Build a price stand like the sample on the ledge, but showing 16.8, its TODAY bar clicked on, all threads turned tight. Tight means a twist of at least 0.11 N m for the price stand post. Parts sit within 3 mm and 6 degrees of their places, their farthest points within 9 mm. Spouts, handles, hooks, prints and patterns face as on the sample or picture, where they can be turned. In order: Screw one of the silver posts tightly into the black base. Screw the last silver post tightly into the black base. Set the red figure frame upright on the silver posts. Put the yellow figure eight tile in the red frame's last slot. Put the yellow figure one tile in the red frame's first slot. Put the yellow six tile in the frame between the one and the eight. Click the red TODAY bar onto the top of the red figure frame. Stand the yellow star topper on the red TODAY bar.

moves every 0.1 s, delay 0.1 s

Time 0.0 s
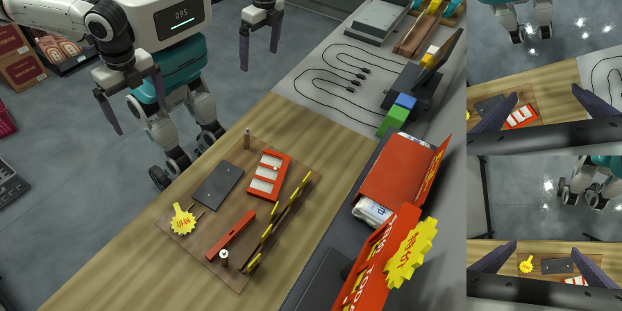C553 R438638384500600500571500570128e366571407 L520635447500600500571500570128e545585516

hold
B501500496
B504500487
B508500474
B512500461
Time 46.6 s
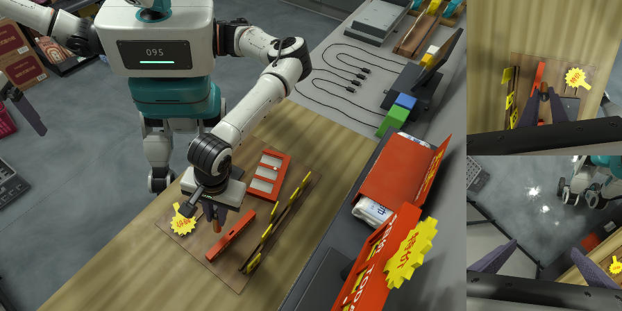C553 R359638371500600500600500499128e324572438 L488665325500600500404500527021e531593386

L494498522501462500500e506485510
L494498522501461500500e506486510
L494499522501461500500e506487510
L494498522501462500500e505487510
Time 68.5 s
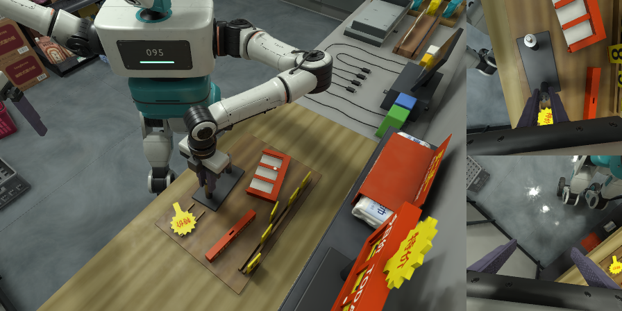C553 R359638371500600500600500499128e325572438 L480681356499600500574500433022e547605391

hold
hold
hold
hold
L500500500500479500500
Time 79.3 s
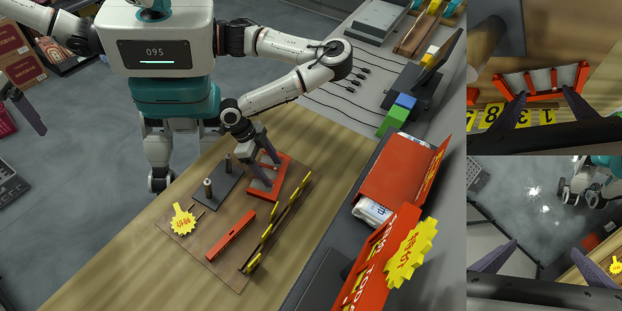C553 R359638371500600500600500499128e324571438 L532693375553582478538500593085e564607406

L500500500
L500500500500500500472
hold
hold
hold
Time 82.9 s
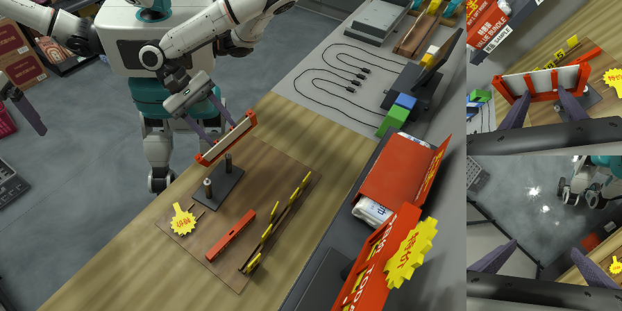C553 R359638371500600500600500499128e325571438 L493645371562570466427537443064e521563404

L483524495470481504500
L488529497473483505500
L493527498483490504500
L497521499493496502500
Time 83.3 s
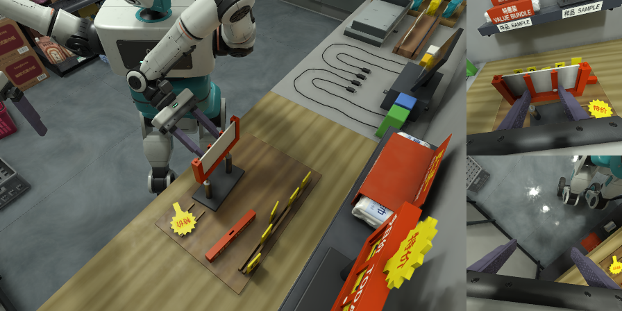C553 R359638371500600500600500499128e325571438 L487656369569557457445503417064e497565399

L500511500
hold
hold
hold
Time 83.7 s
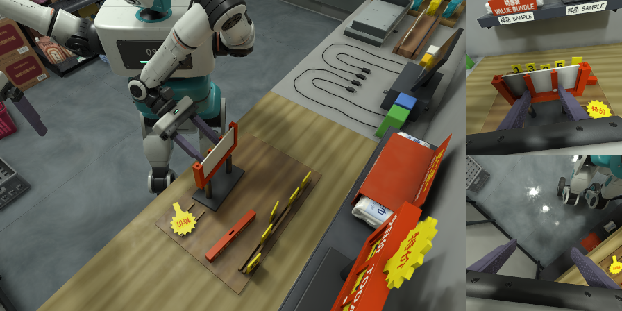C553 R359638371500600500600500500128e325572438 L486660369570557456446500416064e492568397

hold
L500500500
L500502501
L499503501
L499504500
L500505500
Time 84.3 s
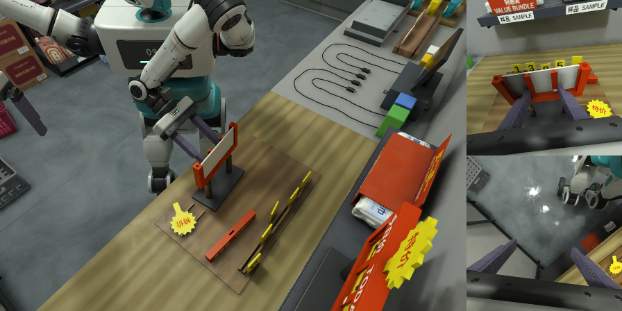C553 R359638371500600500600500499128e325572438 L486661369569557456446500416064e492568397

L500506500
L500505500
L500505500
L500505500
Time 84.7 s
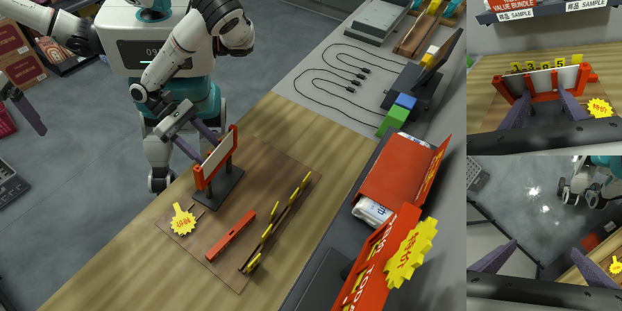C553 R359638371500600500600500499128e325572438 L486663369570557456446500416064e491570396

L500505500
L500504500
L500503500
hold
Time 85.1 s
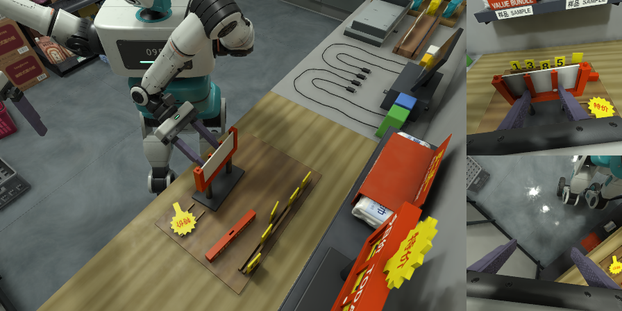C553 R359638371500600500600500499128e325572438 L486665369570557456446500416064e490571395

hold
L500500500501500501513
hold
L500501501500500500500
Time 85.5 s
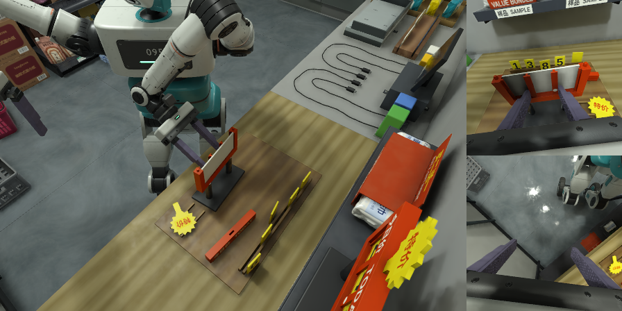C553 R359638371500600500600500499128e325572438 L486666369569557456446500416064e490571395

hold
L500500500
hold
hold
L499492501
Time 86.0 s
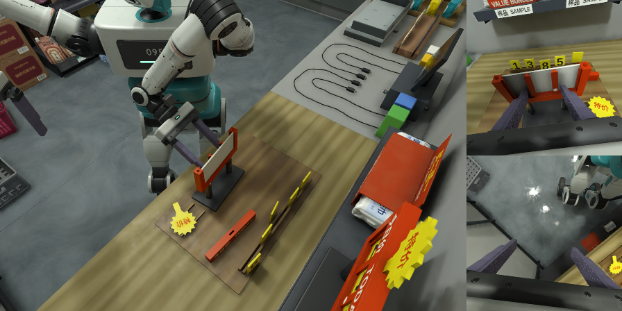C553 R359638371500600500600500499128e325572438 L486666369569557456446500416077e490571395

L497481501
L496466502
L495454503501500500500
L498451502505503500500e521471528
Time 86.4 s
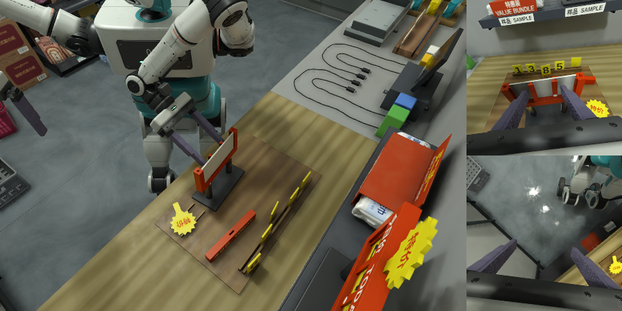C553 R359638371500600500600500499128e325572438 L485655370569558456446500416077e493567398

L503456498510506501460e528473530
L512468491516510502460e544486518
L523482484520514503460
L532497477523517504500
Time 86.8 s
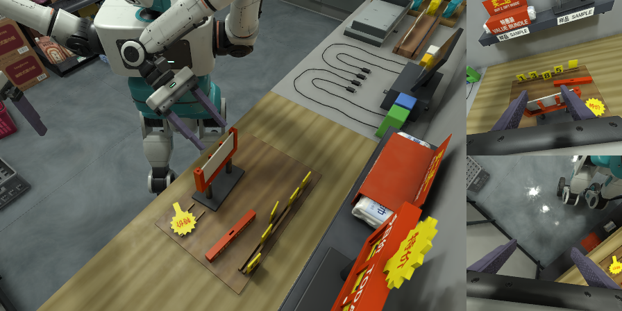C553 R359638372500600500600500499128e324572438 L488638368562567460436514424077e507557408

L537508474525521504500
L538514474524523505460
L537517475523524506480
L535520476521525507500
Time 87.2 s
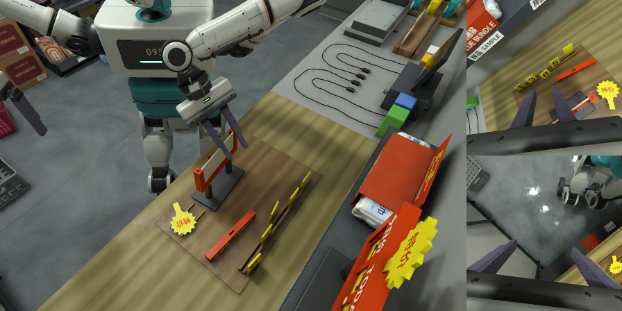C553 R359638371500600500600500499128e324572438 L504642357545585472416531456037e536567408

L534523476519526508500
L532525478517526509500
L530527479516527510500
L527532481515528511500e518527500
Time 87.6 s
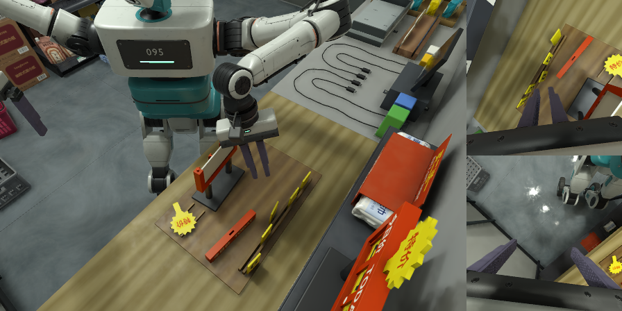C553 R359638371500600500600500499128e324572438 L518652347524596485403525500020e554582409

L524537483513528511500
L517541488510525511500
L510543493507521510500
L505534496504513506500
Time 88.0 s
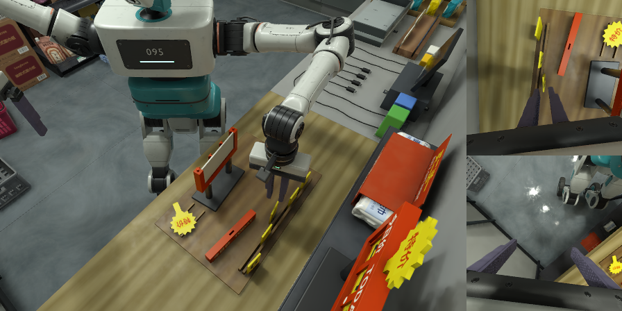C553 R359638371500600500600500499128e324571438 L528669340504600498408504540020e560594408

L501522498501505502500
L499510500
hold
hold
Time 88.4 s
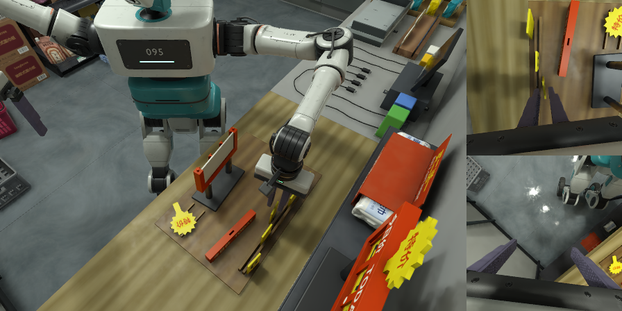C553 R359638371500600500600500499128e324571438 L528678340500600500412500547020e561600406

hold
L500504499500501500500
L500508499
L500510499500501500500
L500509500
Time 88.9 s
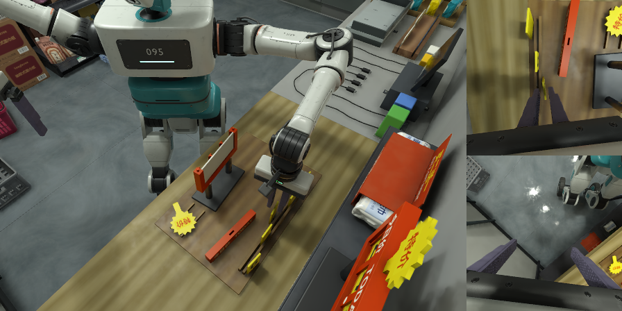C553 R359638371500600500600500499128e324571438 L528679339500600500412500548020e561600406

L500505500
hold
hold
L500500500500500500480
hold
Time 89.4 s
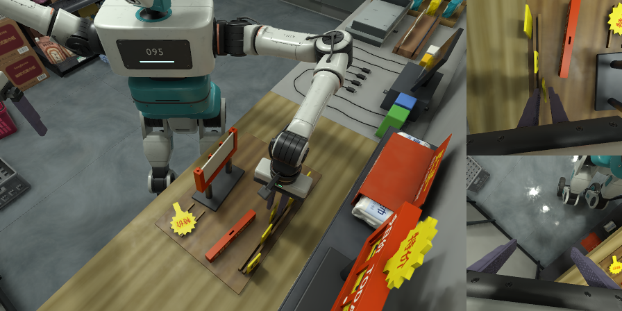C553 R359638371500600500600500499128e324571438 L528682339500600500413500549020e561601405

hold
hold
hold
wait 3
L500492500
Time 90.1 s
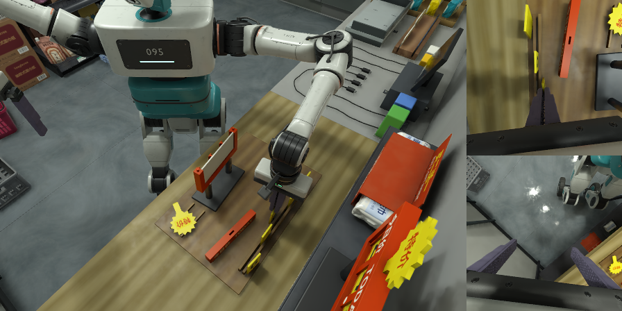C553 R359638371500600500600500499128e324571438 L528682339500600500413500549003e561601405

L499483500
L496468501e497486503
L491457503500501500500e495480504
L481451507
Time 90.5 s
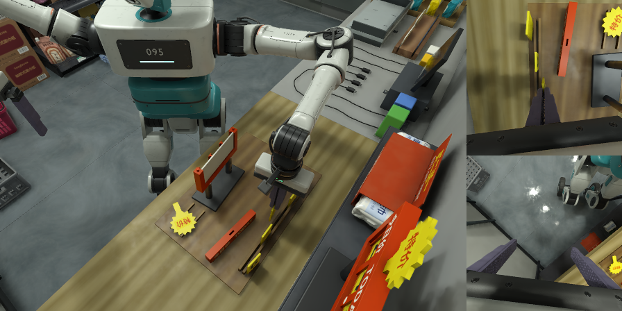C553 R359638371500600500600500499128e324572438 L528674339500600500413500549003e561598406

L471452511500501500500
L464456514500502499500
L460460515
L459461515500502500500
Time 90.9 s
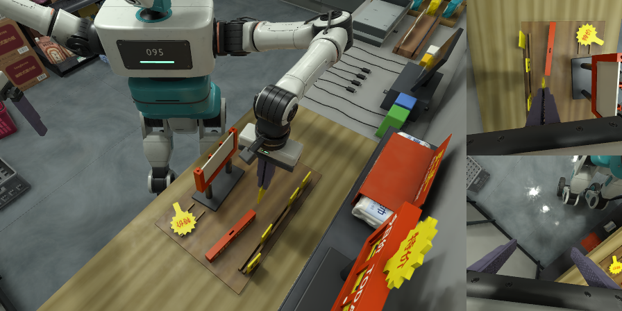C553 R359638371500600500600500499128e325572438 L516653344501600499414501550003e557589407

L459461515
L459462516500502500500e478476497
L459463515500502500500e476475498
L461468514e476479498
